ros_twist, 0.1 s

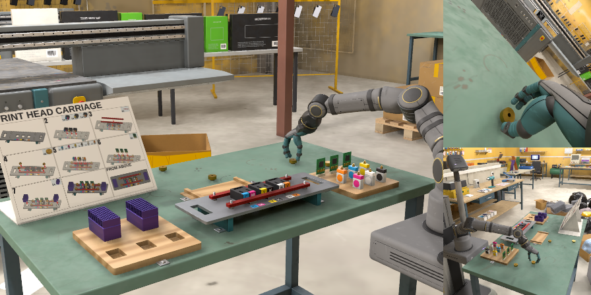R 672 8 847, 0 0 -100, 100 1 0, 33, tips 13 16 105, 20 62 106, 6 62 105. Base. Camera -734 1276 1390, 79 -55 -26, -57 -82 -1

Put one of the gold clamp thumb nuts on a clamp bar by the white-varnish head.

twist: {linear: {x: 0.000, y: 0.002, z: -0.028}, angular: {x: 0.00, y: 0.00, z: 0.00}}
gripper: {position: 0.024}
thumb: {thumb_x: 0.000, thumb_y: 0.016, thumb_z: 0.000}
index: {index_x: 0.000, index_y: -0.020, index_z: 0.000}
middle: {middle_x: 0.000, middle_y: -0.019, middle_z: 0.000}
cmd_vel: {linear: {x: 0.000, y: 0.000}, angular: {z: 0.00}}
